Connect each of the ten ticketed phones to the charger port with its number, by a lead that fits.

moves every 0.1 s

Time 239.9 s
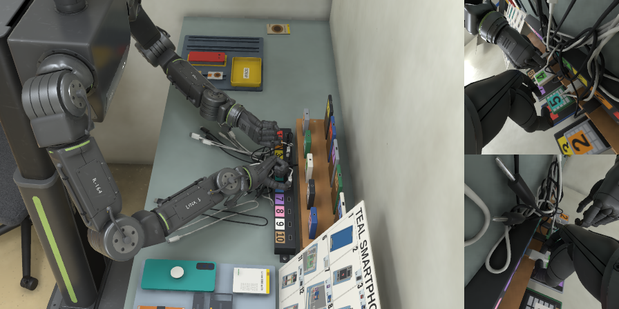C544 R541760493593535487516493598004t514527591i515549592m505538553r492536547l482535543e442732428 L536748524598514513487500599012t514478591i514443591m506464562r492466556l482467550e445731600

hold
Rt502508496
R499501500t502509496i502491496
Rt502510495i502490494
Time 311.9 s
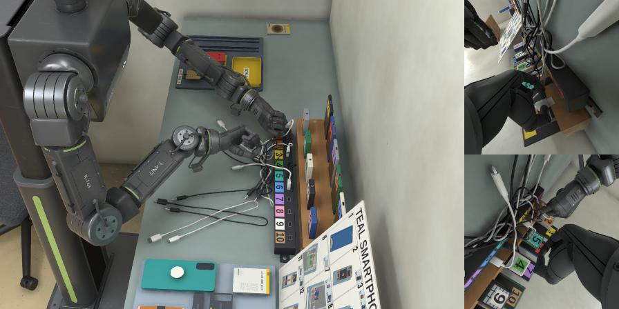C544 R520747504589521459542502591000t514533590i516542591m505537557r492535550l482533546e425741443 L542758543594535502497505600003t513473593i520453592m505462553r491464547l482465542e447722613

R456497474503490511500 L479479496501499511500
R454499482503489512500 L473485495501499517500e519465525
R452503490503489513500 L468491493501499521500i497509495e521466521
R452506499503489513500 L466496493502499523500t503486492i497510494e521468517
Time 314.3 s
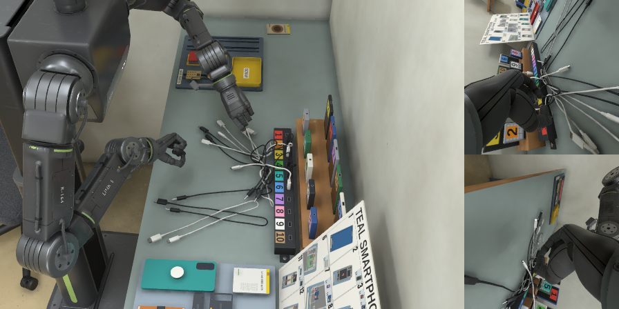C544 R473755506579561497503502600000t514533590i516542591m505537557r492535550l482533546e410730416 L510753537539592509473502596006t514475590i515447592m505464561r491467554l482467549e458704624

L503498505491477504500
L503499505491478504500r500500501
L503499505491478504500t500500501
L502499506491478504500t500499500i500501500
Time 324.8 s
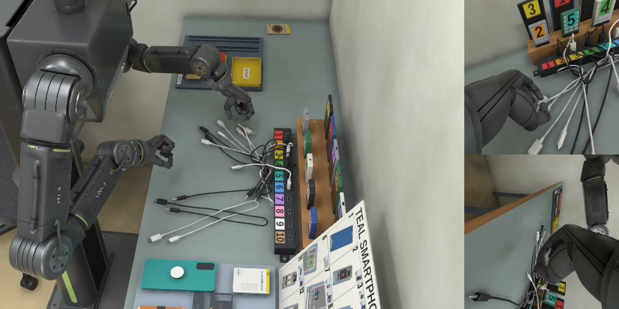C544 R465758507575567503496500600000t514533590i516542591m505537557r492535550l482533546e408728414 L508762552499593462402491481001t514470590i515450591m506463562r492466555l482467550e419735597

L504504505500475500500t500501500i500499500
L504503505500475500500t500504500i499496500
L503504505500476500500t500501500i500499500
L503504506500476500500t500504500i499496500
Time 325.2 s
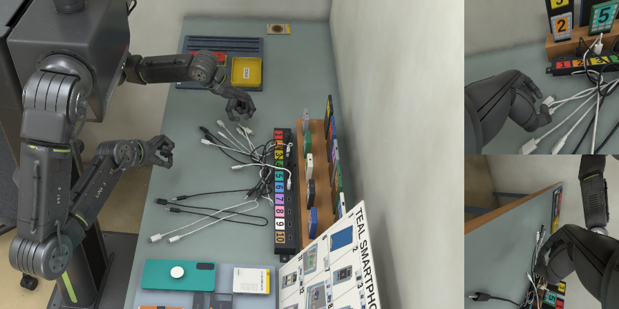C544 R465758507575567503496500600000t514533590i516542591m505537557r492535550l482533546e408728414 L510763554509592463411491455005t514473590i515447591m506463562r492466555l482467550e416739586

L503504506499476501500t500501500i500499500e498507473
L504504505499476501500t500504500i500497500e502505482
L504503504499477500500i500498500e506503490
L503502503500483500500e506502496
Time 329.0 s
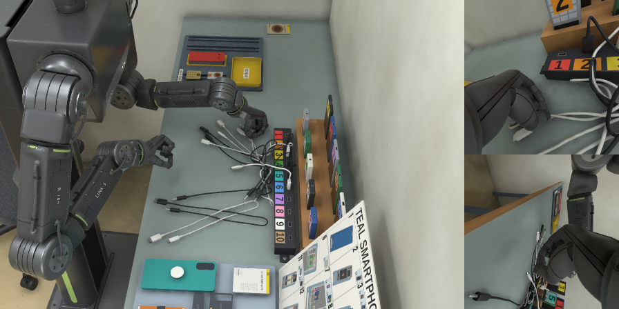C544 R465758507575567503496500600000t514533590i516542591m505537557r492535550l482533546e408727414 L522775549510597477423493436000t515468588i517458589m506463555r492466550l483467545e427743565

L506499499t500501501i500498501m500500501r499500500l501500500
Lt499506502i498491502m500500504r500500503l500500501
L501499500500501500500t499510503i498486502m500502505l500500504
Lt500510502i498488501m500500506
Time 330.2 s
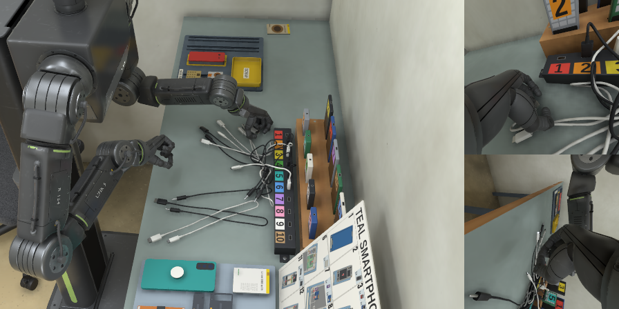C544 R465758507575567503496500600000t514533590i516542591m505537557r492535550l482533546e408728414 L523775550512596474421493440014t515479591i515442592m505463563r492466555l482467550e426743570

L492500510493499495500e486496523
L493500509494500495500i499499500e487496522
L495500506495500497500e491497516
Li499500500
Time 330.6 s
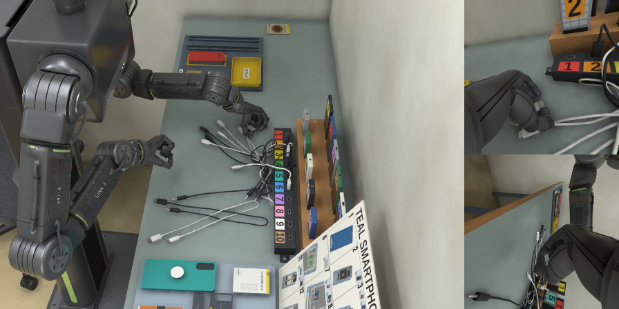C544 R465758507575567503496500600000t514533590i516542591m505537557r492535550l482533546e408728414 L521774553517593467421494439014t515479591i514441592m505463563r492466555l482467550e422742577

Lt499499499
L499500501
Li500501500
hold
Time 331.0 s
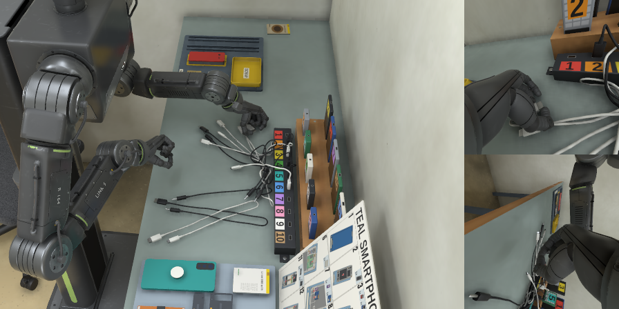C544 R465758507575567503496500600000t514533590i516542591m505537557r492535550l482533546e408728414 L520774553518592466421493440013t514479590i514442591m505463563r492466555l482467550e422742577

hold
hold
hold
L500499500500500501500e503499504
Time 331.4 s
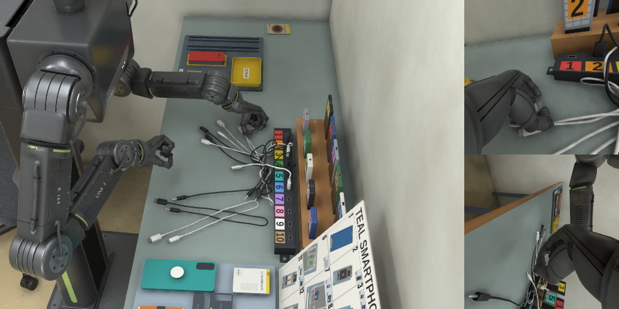C544 R465758507575567503496500600000t514533590i516542591m505537557r492535550l482533546e408728414 L520774553518593466421493439013t514478590i514442591m505463562r492466555l482467550e422742577

L500498500501500502500i500501501e506499507
L500497500501500503500
L499496501501500504500i500501500
L494495505500500504500
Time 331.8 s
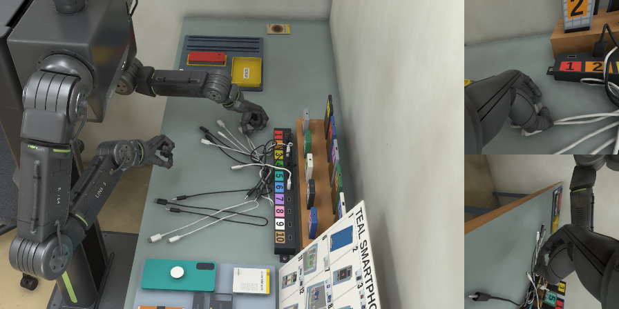C544 R465758507575567503496500600000t514533590i516542591m505537557r492535550l482533546e408728414 L520774553515593467421491439013t514478590i514443592m505463562r492466555l482467550e424741579

L490496510499499504500
L486497513498498501500
L486499514497497500500
L489499510
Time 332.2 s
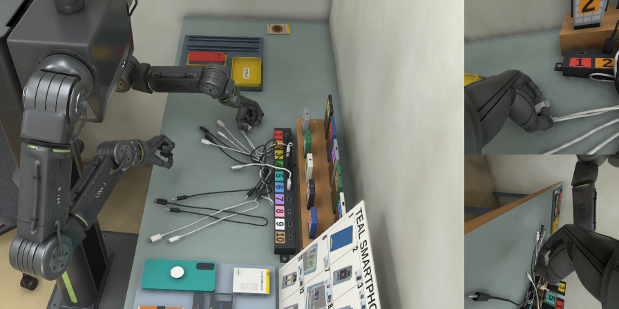C544 R465758507575567503496500600000t514533590i516542591m505537557r492535550l482533546e408728414 L516773557513593465423488438012t514478590i514443592m505463562r492466555l482467550e421741581

L494500506
hold
hold
hold
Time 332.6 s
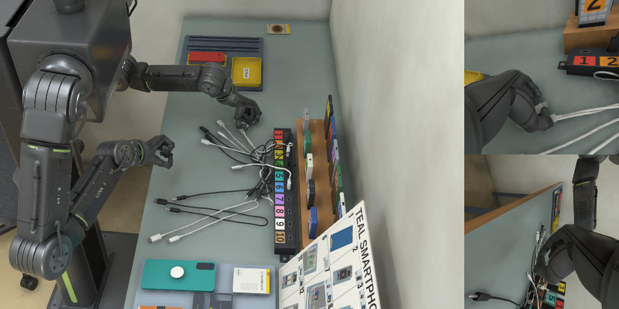C544 R465758507575567503496500600000t514533590i516542591m505537557r492535550l482533546e408728414 L515773558514593465423488437012t514478590i514443592m505463562r492466555l482467550e419740582

hold
hold
hold
L499493500502500500500
L499486501503500500500
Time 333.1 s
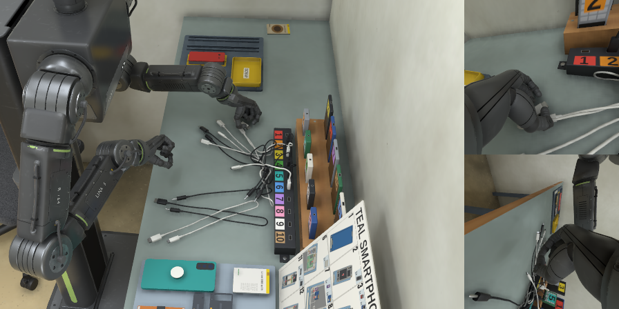C544 R465758507575567503496500600000t514533590i516542591m505537557r492535550l482533546e408728414 L515773558514593465423488437012t514478590i514443592m505463562r492466555l482467550e419740582

L495478505505500499500
L491475510505500498500
L484477519504500497500
L480483524502500496500
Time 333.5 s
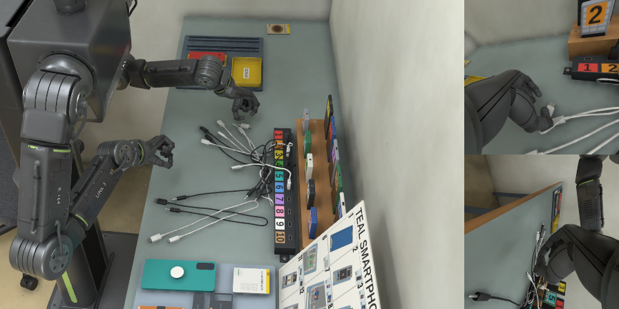C544 R465758507575567503496500600000t514533590i516542591m505537557r492535550l482533546e408728414 L513765561515594470423493437012t514478590i514443592m505463562r492466555l482467550e418740584

L484490520
L490495512500500498500
hold
hold
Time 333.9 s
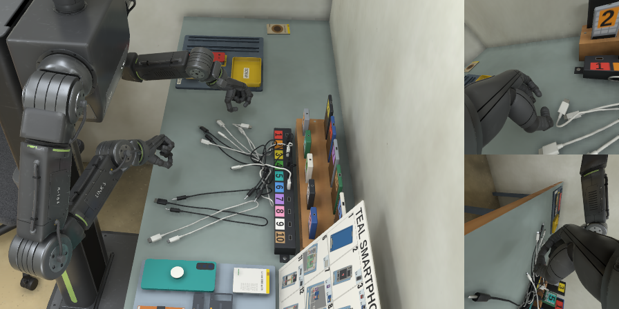C544 R464758507575567503496500600000t514533590i516542591m505537557r492535550l482533546e408728414 L509763566518594471423495437012t514478590i514443592m505463562r492466555l482467550e412737587

hold
hold
R499499500 Le502500504
Re501505500 Le503504504
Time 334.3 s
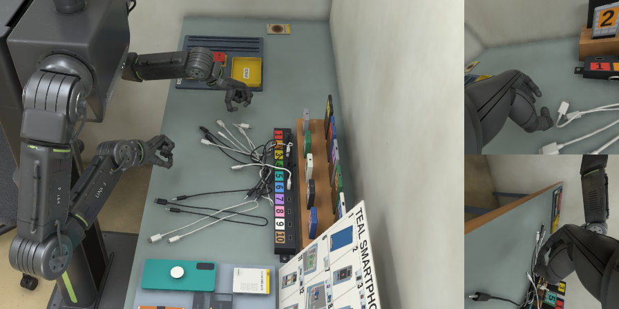C544 R465758507575567503496500600000t514533590i516542591m505537557r492535550l482533546e408728414 L509763566518594471423495437012t514478590i514443592m505463562r492466555l482467550e412737588

Re502511500 L500499500e504510504
Re503515500 Le505515502
R500500500e504517500 L500500500e505517502
R500500500e503515500 Le504514502
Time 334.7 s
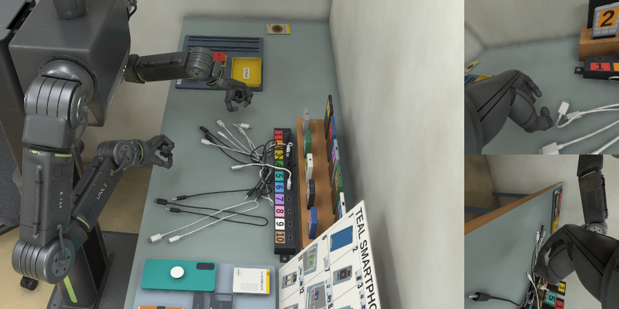C544 R464758507574567503496500600000t514533590i516542591m505537557r492535550l482533546e409731414 L509763566518594471423495437012t514478590i514443592m505463562r492466555l482467550e414741589

Re502510500
hold
hold
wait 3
Re499495500 Le497495499
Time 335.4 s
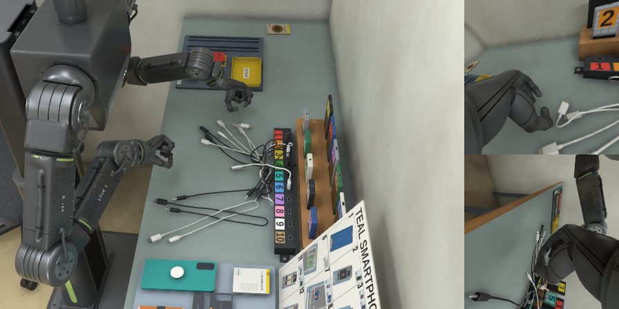C544 R465758507575567503496500600000t514533590i516542591m505537557r492535550l482533546e409734414 L509763566518594471423495437012t514478590i514443592m505463562r492466555l482467550e415744589

R499501500e498491500 L499501500e496491499
Re497486500 Le494486498
Re496482500 Le494482498
Re496479501 Le493479498
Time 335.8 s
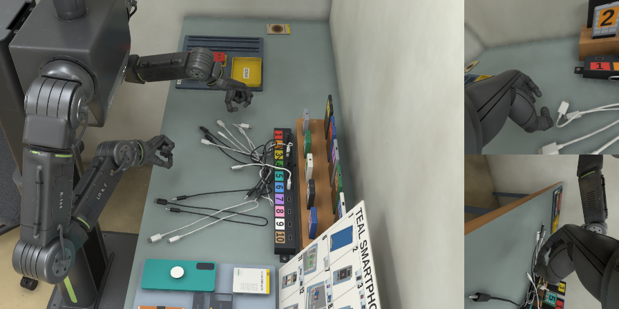C544 R464758507575567503496500600000t514533590i516542591m505537557r492535550l482533546e408730414 L509763566518594471423495437012t514478590i514443592m505463562r492466555l482467550e413740588

Re495477501 L500500500e493476498
Re495476502 Le494474497
Re495475503 Le494473497
R500500500e495475504 Le495473497
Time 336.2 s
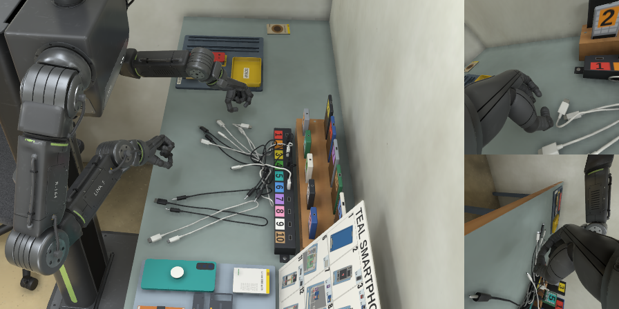C544 R464758507575567503496500600000t514533590i516542591m505537557r492535550l482533546e407723414 L509763566518594470423495437012t514478590i514443592m505463562r492466555l482467550e412732588

Re495475505 Le495473496
Re495475505 Le496473496
Re496477505 Le497474496
Re496479505 Le498477496
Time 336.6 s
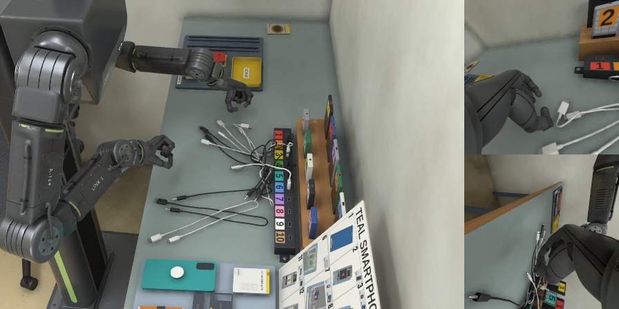C544 R465758507575567503496500600000t514533590i516542591m505537557r492535550l482533546e405714416 L509763566518594471423495437012t514478590i514443592m505463562r492466555l482467550e410723586

R499499500e497482505 L499499500e498480497
Re497486505 Le499484497
hold
Re498493502 Le500492499
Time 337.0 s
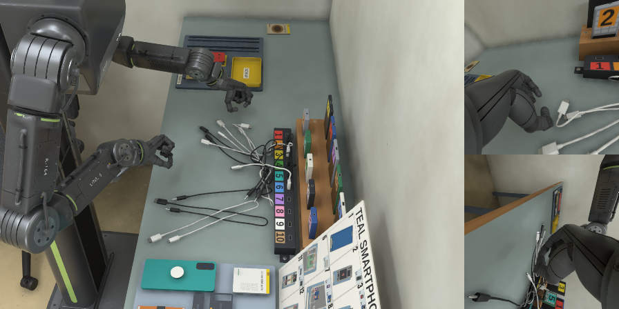C544 R464758507575567503496500600000t514533590i516542591m505537557r492535550l482533546e404709418 L509763566518594471423495437012t514478590i514443592m505463562r492466555l482467550e410717585

hold
hold
hold
hold
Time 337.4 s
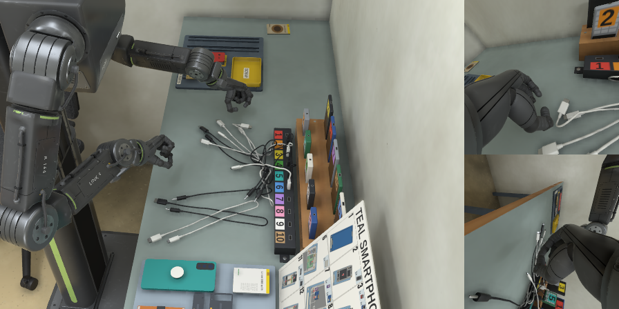C544 R464758507575567503496500600000t514533590i516542591m505537557r492535550l482533546e404708418 L509763566518594471423495437012t514478590i514443592m505463562r492466555l482467550e410716585

L501500498499496501500
L502501496498491502500
L503502493496485504500e508507479
L503503491496481505500e512507481
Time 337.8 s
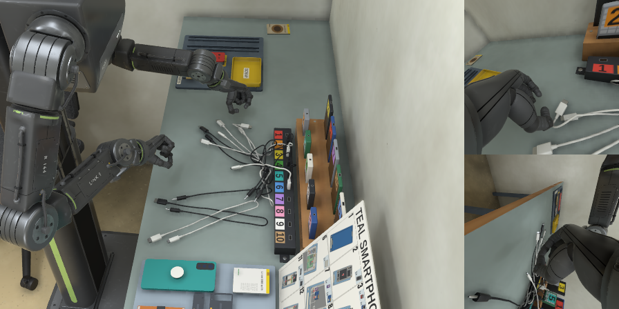C544 R464758507575567503496500600000t514533590i516542591m505537557r492535550l482533546e404708418 L510764564519593470430491429012t514478590i514443592m505463562r492466555l482467550e411718581

L504504490495478506500e517507484
L504505490495477506500e519507485
L505505491495477506500e519507479
L504504491495477506500e517506473
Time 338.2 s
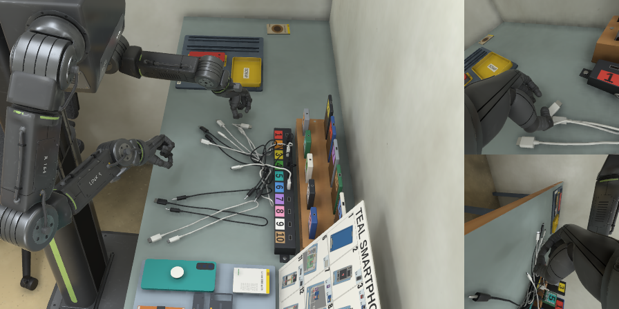C544 R464758507575567503496500600000t514533590i516542591m505537557r492535550l482533546e404708418 L511765562520593469448484416012t514478590i514443592m505463562r492466555l482467550e417720576

L504505491496478506500i500501500
L504507491496479506500
L503511492497483505500
L502514494497487504500
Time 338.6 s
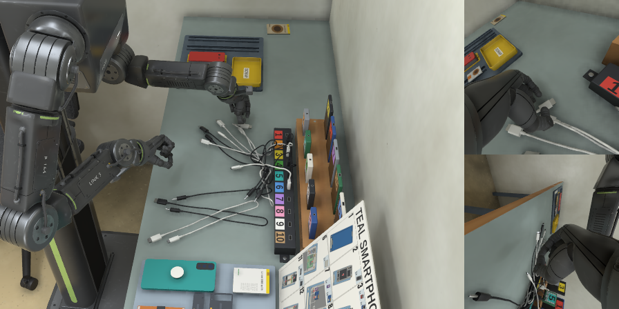C544 R464758507575567503496500600000t514533590i516542591m505537557r492535550l482533546e404708418 L513768558521593470473476407012t514478590i514443592m505463562r492466555l482467550e422721566

L501516497
L500515499
L499513500
L499510500
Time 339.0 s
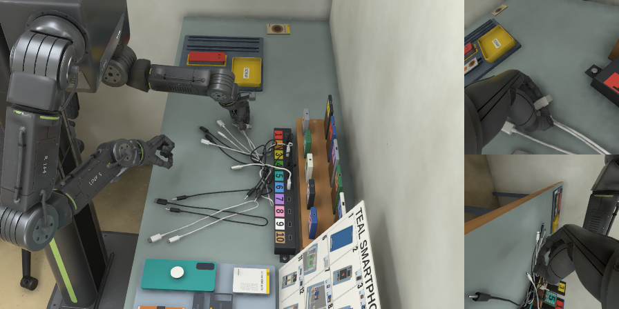C544 R464758507575567503496500600000t514533590i516542591m505537557r492535550l482533546e404708418 L513773558521593470477475406012t514478590i514443592m505463562r492466555l482467550e424722563

L499506500
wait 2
Lt500498500i500502500
L500502500t501496501i501504501
hold
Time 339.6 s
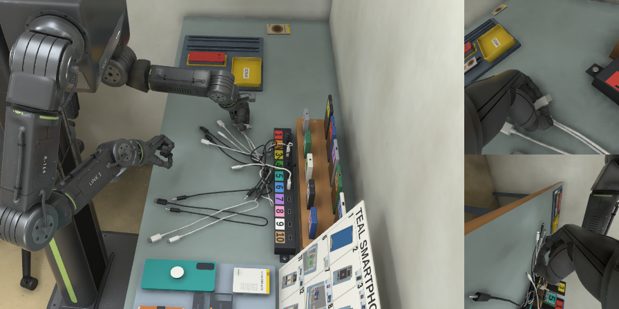C544 R464758507575567503496500600000t514533590i516542591m505537557r492535550l482533546e404708418 L513774558522593470477475406010t514477590i515445591m505463562r492466555l482467550e424721563

Lt500496500i500504500
Lt500497500i500505500
hold
Lt500498500i500504501
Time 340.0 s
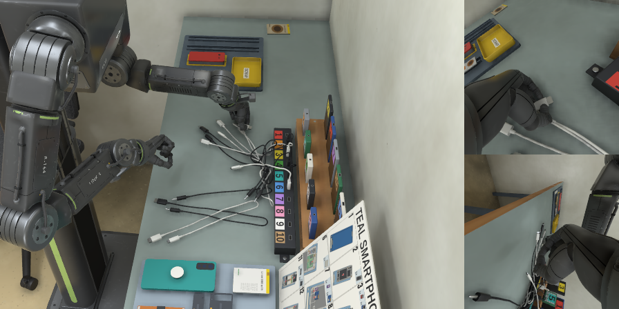C544 R464758507575567503496500600000t514533590i516542591m505537557r492535550l482533546e404708418 L513774558522593470477475406004t514473591i515449591m505463562r492466555l482467550e424722563

Lt500501499i500501499
Lt501497498i501504498m500500499r500500499l501500499
Lt501494496i501507496m500500497r500500497l501500498
Lt501493497i501507497
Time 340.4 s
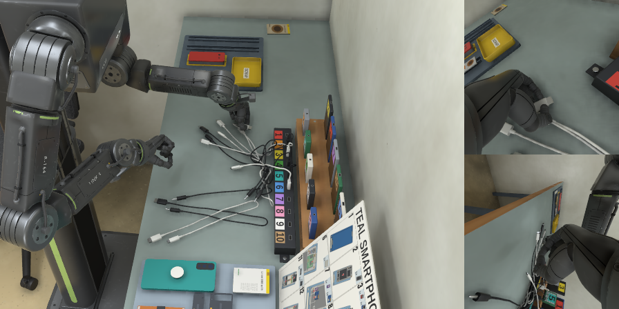C544 R464758507575567503496500600000t514533590i516542591m505537557r492535550l482533546e404708418 L513774558522593470477475406004t515474590i515450591m505463561r492466554l482467549e424722563

Lm500500497l501500498
Lm500500497r500500498l501500498
Lr500500498
Lm501500497r500500498l500500498
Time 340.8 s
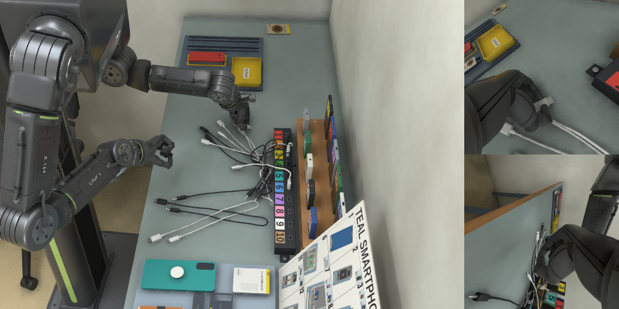C544 R464758507575567503496500600000t514533590i516542591m505537557r492535550l482533546e404708418 L513774558522593470477475406005t515474591i515450591m505463558r492467551l483467547e424722563

hold
Lm500500498r500500498l500500498
Lm500500498r500500498
L499499499t500494497i501506498m500500498l500499498
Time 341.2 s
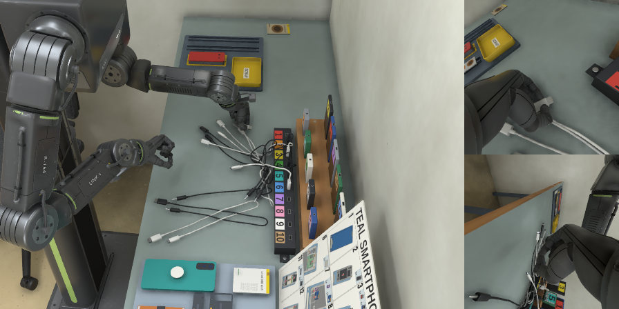C544 R464758507575567503496500600000t514533590i516542591m505537557r492535550l482533546e404708418 L513774558522593470477475406005t515474591i515450591m505463555r492467549l482467545e424722563

L500499501500500500500m500500498r500499499
L502499503501501500500i501505498m500499498
L504499505502501499500t501495498m500499499l500499499
L505499507503501499500t500497499i500503499m500500501r499498500l500499500
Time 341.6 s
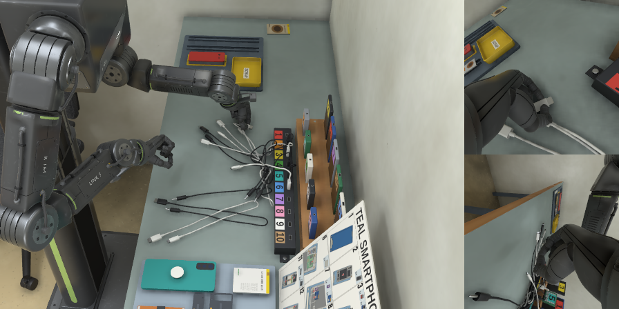C544 R464758507575567503496500600000t514533590i516542591m505537557r492535550l482533546e404708418 L514774559521593471477476406005t515474591i515451592m505462553r492466548l482466544e424722564

L506500507503501499500m500501503r499499501l500500501
L506500508504502499500m500501503l500500502
L506500507504502499500m500500503r500500502
L506500507504502499500
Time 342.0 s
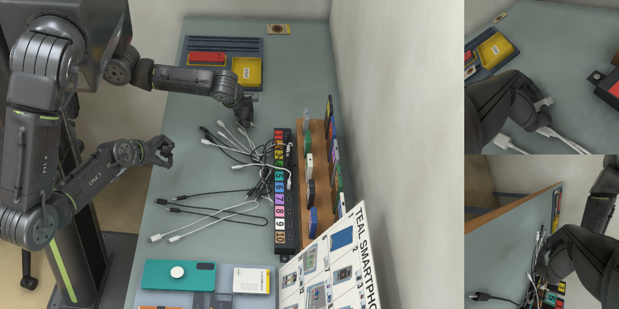C544 R464758507575567503496500600000t514533590i516542591m505537557r492535550l482533546e404708418 L516774561522594475474480405005t514474591i515451592m505463556r491465550l482466545e426722565

L505500506504501498500
L503501504504501496500
L501501502505500495500
L499502501506500495500
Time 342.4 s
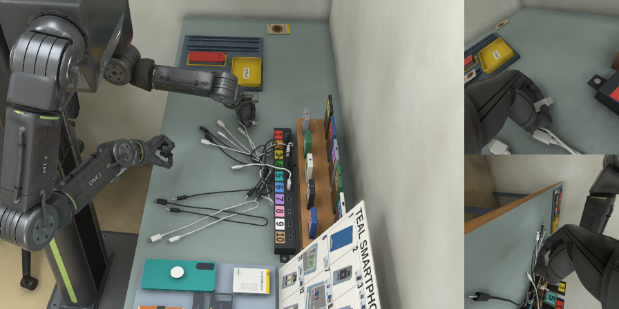C544 R464758507575567503496500600000t514533590i516542591m505537557r492535550l482533546e404708418 L517774563525594479473486405005t514474591i515451592m506463557r491465550l482466545e426722566

L499503500507499494500
L499503500507499494500
L499503500506499494500t501496498i501504498
L499502500506500494500t501495498m500500499e497500502
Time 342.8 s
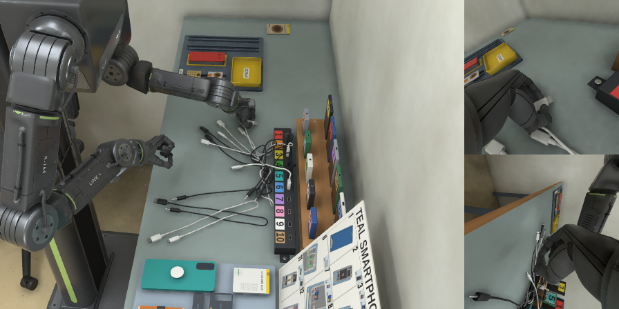C544 R464758507575567503496500600000t514533590i516542591m505537557r492535550l482533546e404708418 L518774563532594486473495404004t515474590i515451592m506463557r491465550l482466545e424722565

L499502500505500495500i501505498r500500499
Lm500500498l500500499
Lr500500498
hold
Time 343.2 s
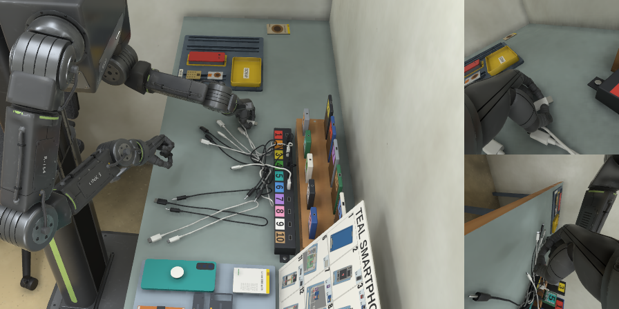C544 R464758507575567503496500600000t514533590i516542591m505537557r492535550l482533546e404708418 L518775563535593490473500404004t515474590i515451592m506463555r492465549l482466544e424722565

Lm500500499
hold
hold
hold
L500500500t500495499r500499500
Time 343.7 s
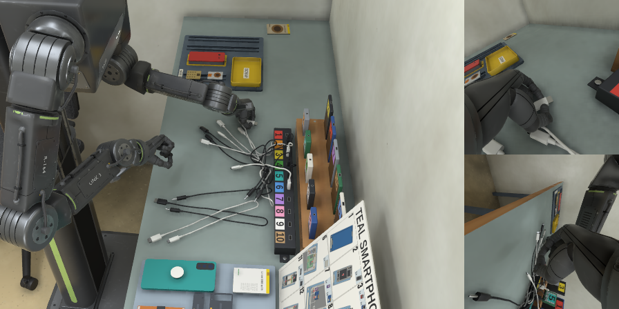C544 R464758507575567503496500600000t514533590i516542591m505537557r492535550l482533546e404708418 L518775563535593490473500404004t515474590i515451592m506463554r492465549l481466544e424722565

Lt499497499i500502498m500500502r500500501l501500501
Lt499502500i499496499m500500505r500501504
Lt499504500i499492499m500501507r500501503l501501505
L499500501t500505501i499492500m500501506r500502504
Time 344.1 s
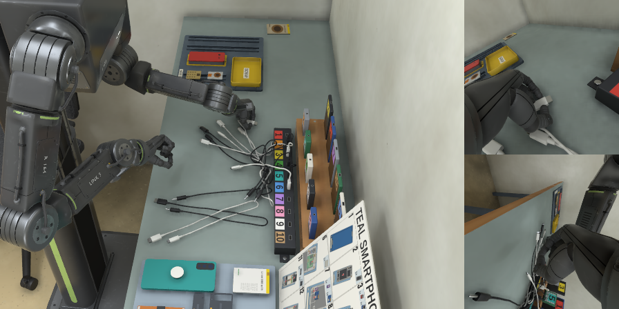C544 R464758507575567503496500600000t514533590i516542591m505537557r492535550l482533546e404708418 L518775563535593490473500404009t514476590i515446591m506464560r492466552l482467547e424722565

L499499501
L499498501r500501502
L499494500r500500502l500500501
L499489500500501500500
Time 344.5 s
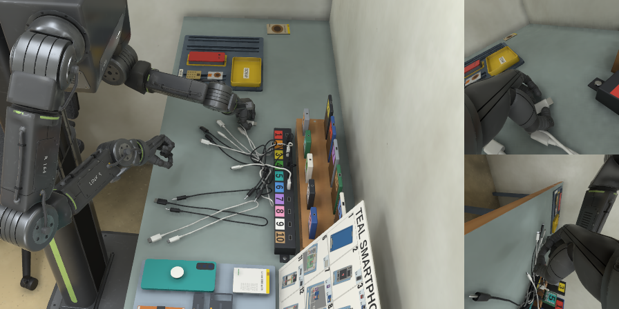C544 R464758507575567503496500600000t514533590i516542591m505537557r492535550l482533546e404708418 L518774563535593490473500404013t515479591i514442591m506464562r492467555l482467550e424722565

L495483501499502500500i500501500
L489480504498502500500
L479483507497502501500
L473488509496501501500
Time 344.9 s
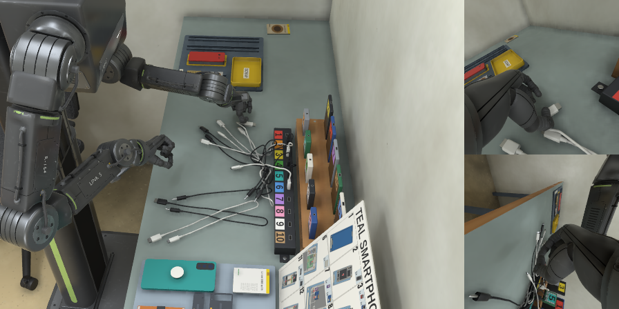C544 R465758507575567503496500600000t514533590i516542591m505537557r492535550l482533546e404708418 L514768564534593487471497404013t515479591i514443591m506464562r492467555l482467550e420721567

L477494508
L486497505498500501500
hold
hold
